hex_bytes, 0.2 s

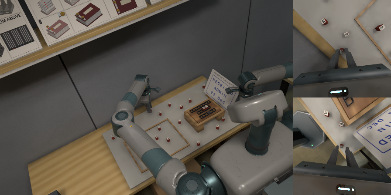R 354 1080 902, 2 100 6, 25 -6 97, 29. L -170 1106 1046, 1 100 10, -12 10 -99, 26. Base. Camera 1968, -12 69 72, 99 17 0

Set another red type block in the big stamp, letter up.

800800800800800800C637FB804813800800800CBB800800800
